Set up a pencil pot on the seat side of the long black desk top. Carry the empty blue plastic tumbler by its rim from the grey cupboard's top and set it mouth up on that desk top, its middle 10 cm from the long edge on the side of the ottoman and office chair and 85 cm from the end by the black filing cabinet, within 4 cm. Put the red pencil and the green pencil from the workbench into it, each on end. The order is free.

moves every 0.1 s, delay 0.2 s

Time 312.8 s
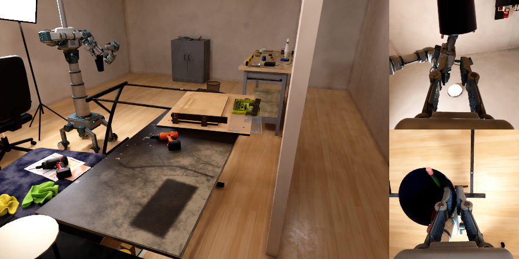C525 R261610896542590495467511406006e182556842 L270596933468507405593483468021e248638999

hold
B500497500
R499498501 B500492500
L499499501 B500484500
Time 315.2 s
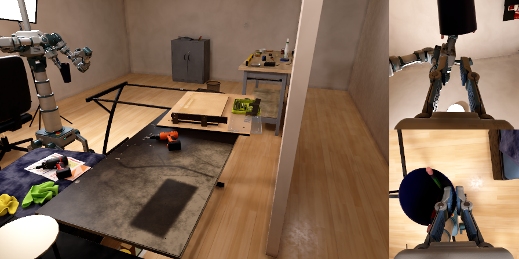C525 R221610785542590496466511407006e141556729 L231597822468507406593483467021e209638924

B500461500
B500468500
B500475500
B500483500
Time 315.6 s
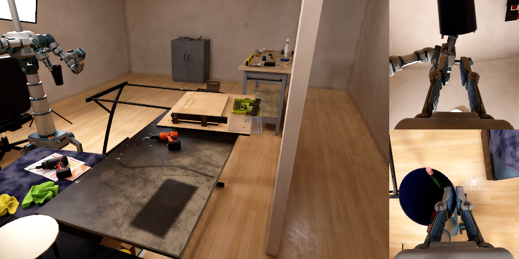C525 R216610768542590496466511407006e137556716 L225597805467507406593483467021e204638911

B500491500
B503496500
B513494500
B527488499
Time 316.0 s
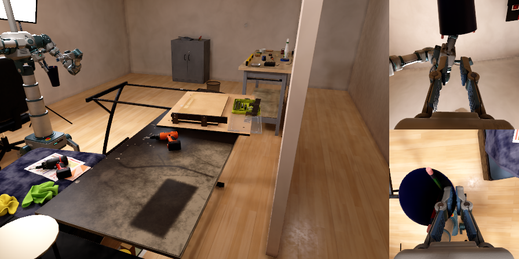C525 R213610761542590496466511407006e135556708 L222597797467507406593483467021e201638903

B540483500
B547480500
B548479500
B544481500
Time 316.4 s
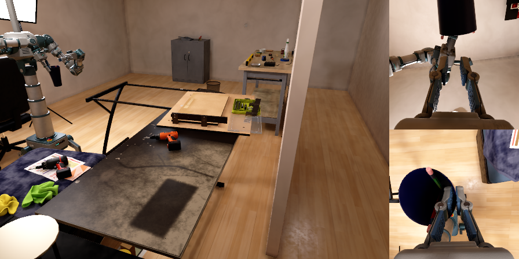C525 R221609756543590494466510406006e142556701 L231596793468506406593483467021e210638895

B532487500
B517494500
B507500500
B507502500
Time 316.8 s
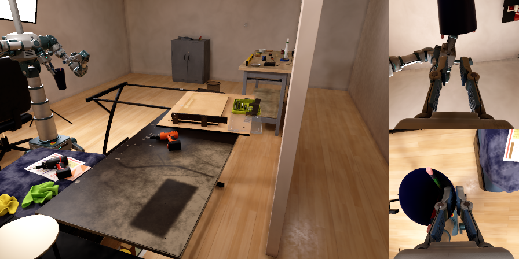C525 R237611737542591496466512407006e156556686 L246597774467508406593483466021e225638880

B513501500
B521500500
B528499500
B534499500
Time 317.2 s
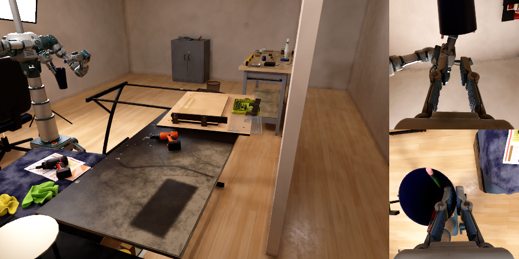C525 R240609740543590495466510406006e163556685 L249596777467507406593482467021e230638879

B541499500
B546499500
B552500500
B556501500
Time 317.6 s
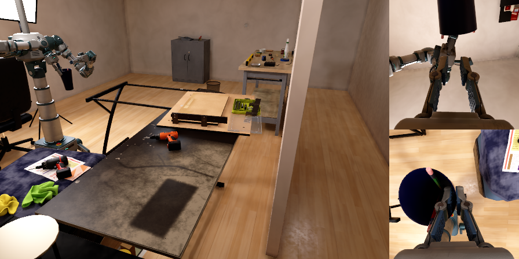C525 R255610733542590495466511407006e178556678 L265596769467507406593483467021e246638872

B561501500
B565500500
B567500500
B570500500
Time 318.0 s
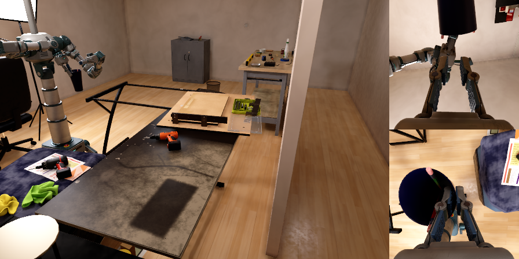C525 R279610724542590495466511407006e203556670 L289597761467507406593483467021e271638864

B572500500
B572500500
B572500500
B572500500
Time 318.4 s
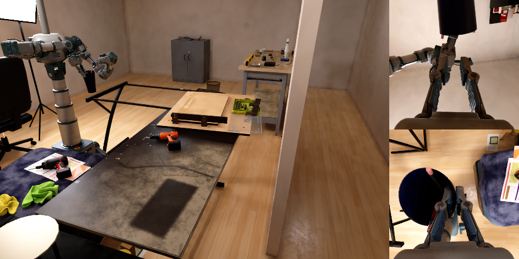C525 R308610714542590495466511407006e232556659 L318597750467507406593483467021e300638853

B571500500
B568500500
B566500500
B562500500
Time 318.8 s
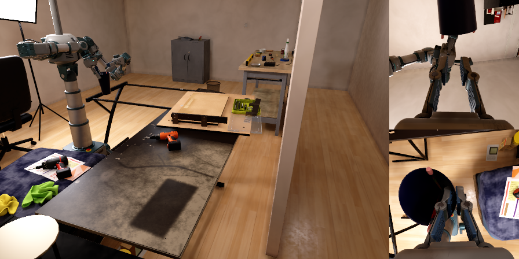C525 R334610704542591495466511407006e254556651 L343597741467507406593483467021e322638845

B558500500
B554500500
B550500500
B544500500
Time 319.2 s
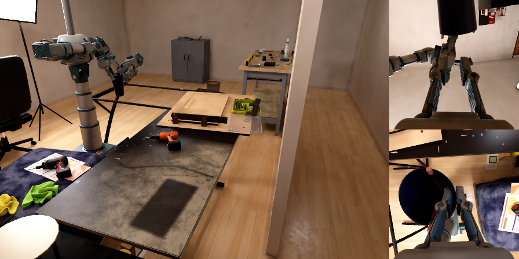C525 R363610694542591495466511407006e285556640 L372597730467507406593483467021e353638834

B538500500
B532500500
B524500501
B518500501
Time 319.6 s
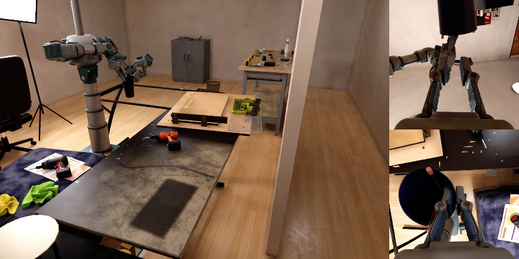C525 R380610688542591495466511407006e301556634 L389597724467507406593483466021e369638828

B511500500
hold
hold
hold
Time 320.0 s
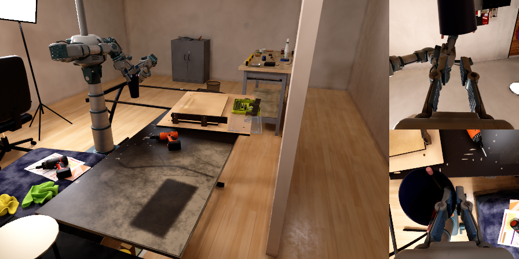C525 R386610686542591495466511407006e306556632 L396597722467507406593483467021e374638827

hold
hold
R501499501
R502502499
